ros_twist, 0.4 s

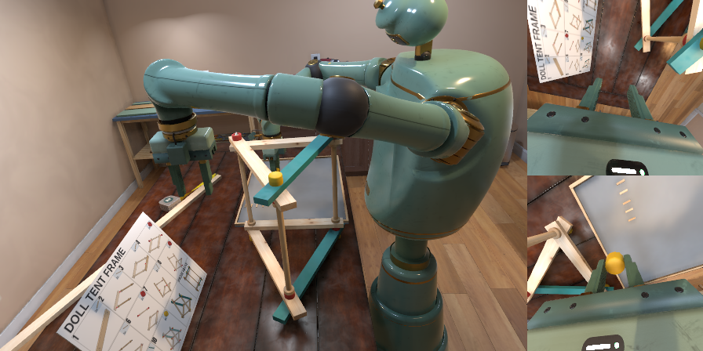R 446 -209 210, 1 0 -100, -18 -98 0, 31. L 535 357 484, 0 0 -100, -100 -2 0, 46. Base. Camera 289 936 825, 16 -86 -48, -99 -11 -12

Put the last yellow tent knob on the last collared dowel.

right_twist: {linear: {x: -0.060, y: -0.045, z: 0.152}, angular: {x: 0.01, y: 0.00, z: 1.78}}
right_gripper: {position: 0.000}
left_twist: {linear: {x: 0.000, y: 0.000, z: 0.000}, angular: {x: 0.00, y: 0.00, z: 0.00}}
left_gripper: {position: 0.046}
cmd_vel: {linear: {x: 0.000, y: 0.000}, angular: {z: 0.000}}
